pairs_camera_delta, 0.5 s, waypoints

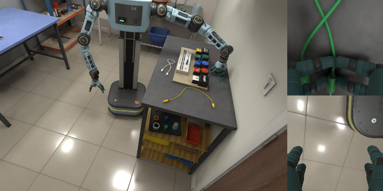R -471 -54 1614, -9 69 72, 100 9 4, 112, tips 19 -66 131, 19 66 131, -19 66 131, -19 -66 131. L 603 -168 1316, 0 71 71, -99 -9 8, 0, tips 19 5 108, 19 -7 108, -19 -17 108, -19 7 107. Base. Camera 1612, 9 -69 -72

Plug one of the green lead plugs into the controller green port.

R: position x=+0 y=+0 z=+0 rotation rx=+0.0 ry=+0.0 rz=+0.0 thumb thumb_x=+0 thumb_y=+0 thumb_z=+0 index index_x=+0 index_y=+0 index_z=+0 middle middle_x=+0 middle_y=+0 middle_z=+0 ring ring_x=+0 ring_y=+0 ring_z=+0 | L: position x=+2 y=-10 z=-10 rotation rx=+0.2 ry=+0.0 rz=+0.1 thumb thumb_x=+0 thumb_y=-11 thumb_z=-10 index index_x=+0 index_y=+18 index_z=-17 middle middle_x=+0 middle_y=+20 middle_z=-15 ring ring_x=+0 ring_y=-17 ring_z=-15 | base forward=+0 left=+0 turn_left=+0.0
